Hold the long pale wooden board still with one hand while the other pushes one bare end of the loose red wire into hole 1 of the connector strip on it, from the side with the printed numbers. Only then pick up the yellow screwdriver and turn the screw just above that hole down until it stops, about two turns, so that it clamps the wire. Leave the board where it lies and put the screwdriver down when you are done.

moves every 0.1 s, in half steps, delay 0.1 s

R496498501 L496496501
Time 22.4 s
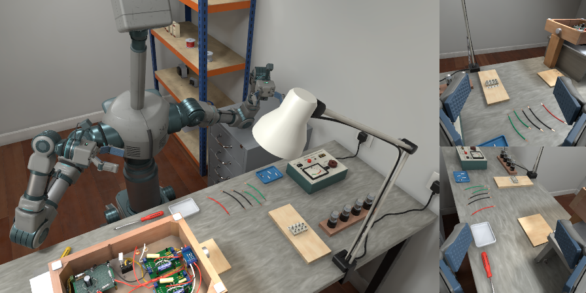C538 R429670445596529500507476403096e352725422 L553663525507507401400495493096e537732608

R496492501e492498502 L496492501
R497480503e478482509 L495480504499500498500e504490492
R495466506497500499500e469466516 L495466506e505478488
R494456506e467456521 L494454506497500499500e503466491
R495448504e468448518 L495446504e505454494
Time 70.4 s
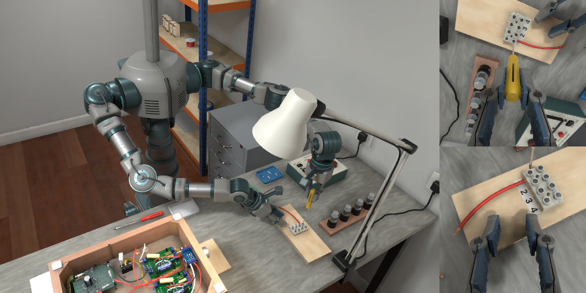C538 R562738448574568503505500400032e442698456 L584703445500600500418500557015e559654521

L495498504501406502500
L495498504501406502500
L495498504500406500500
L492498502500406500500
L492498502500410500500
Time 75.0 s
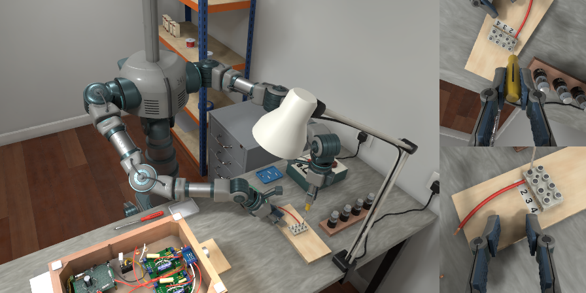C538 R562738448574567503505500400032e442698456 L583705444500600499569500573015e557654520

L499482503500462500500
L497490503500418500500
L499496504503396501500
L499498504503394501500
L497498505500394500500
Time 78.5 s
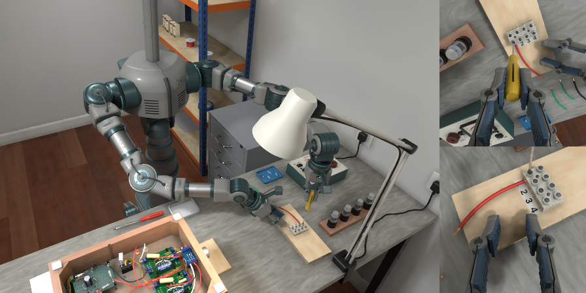C538 R562738448574567503505500400032e442698456 L583705445500600499402500522015e559655521

L499508498499610498500
L499508498499610498500
L499508498499610498500
L499508498500608500500
L499508496500610500500
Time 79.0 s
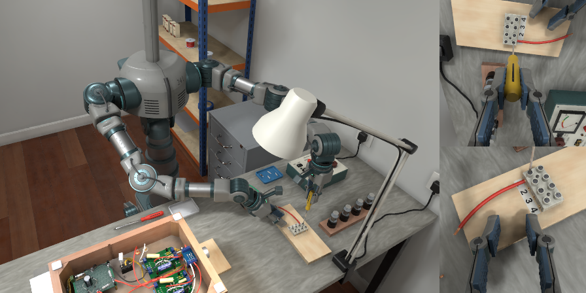C538 R562738448574567503505500400032e442698456 L584705444500600499466501594015e558655520

L497508497499612498500
L497506497499602498500
L497494499499566498500
L498484501499518498500
L499482503500462500500
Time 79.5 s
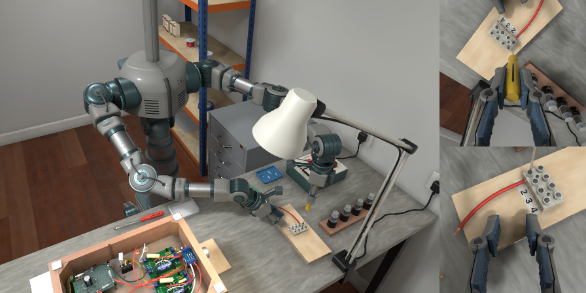C538 R562738448574567503505500400032e442698456 L584705443500600500542500591015e557654520

L500490506501418502500
L497496505501398502500
L497498505500394500500
L495498506500392500500
L496500508501394502500
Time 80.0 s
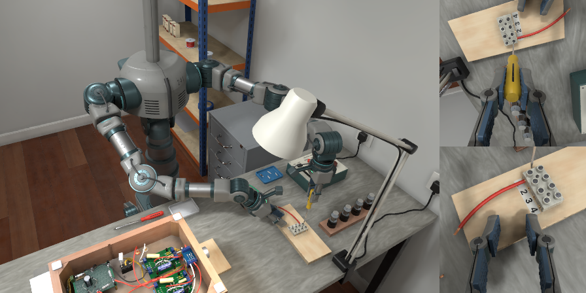C538 R562738448574568503505500400032e442698456 L584703444500600500465501594015e558653521

L495500506501394502500
L495498506501392502500
L493498504500392500500
L493498504502394499500
L494498502501394502500
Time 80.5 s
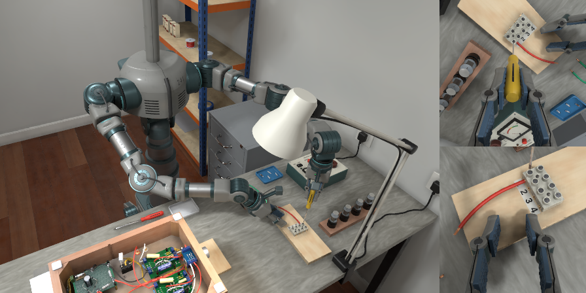C538 R562738448574568503505500400032e442698456 L583703445500600499402500522015e559654522

L492498500501392502500
L492498500500394500500
L494498500500394500500
L496498499501392502500
L494498500501400502500
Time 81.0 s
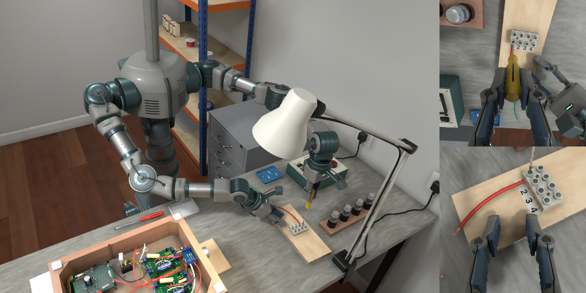C538 R562738448574568503505500400032e442698456 L582704445500600499428500430015e559655522

L494498500500438500500
hold
hold
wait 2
L499500503
L499502503
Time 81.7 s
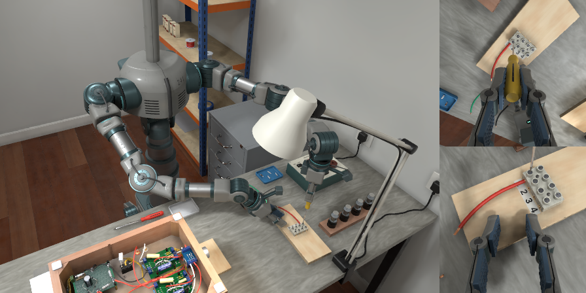C538 R562738448574568503505500400032e442698456 L582704445500600499459499409015e559655522

L499506503
L497506503
hold
L496500501
hold
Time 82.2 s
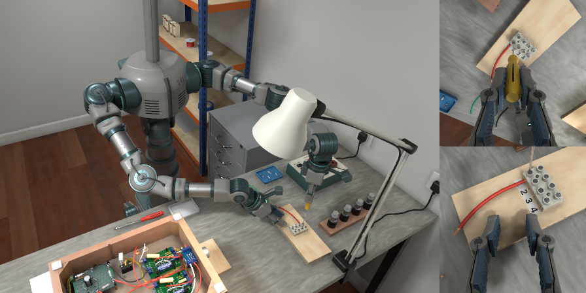C538 R562738448574568503505500400032e442698456 L582705445500600499459499409015e560656522

hold
L498506501
L498510501500506500500
L499510503500536500500
L499510503500572500500
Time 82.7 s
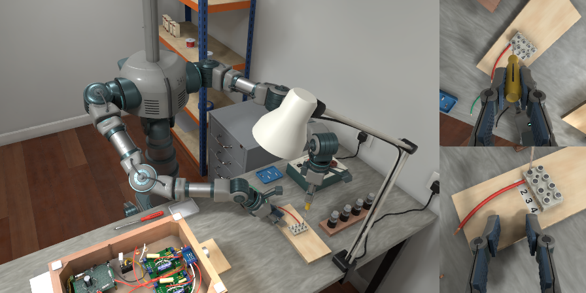C538 R562738448574567503505500400032e442698456 L582705445500600499455499411015e559656522

L501510502502590499500
L501510502502592499500
L501510502500594500500
L501510502500594500500
L498510501500596500500
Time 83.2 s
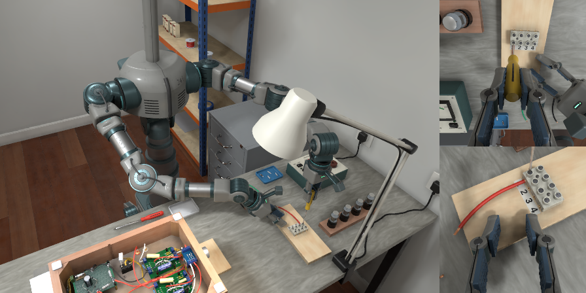C538 R562738448574567503505500400032e442698456 L583705445500600499405500470015e559655522

L498510501501596497500
L498510501501596497500
L500510500502590499500
L500510500503558501500
hold
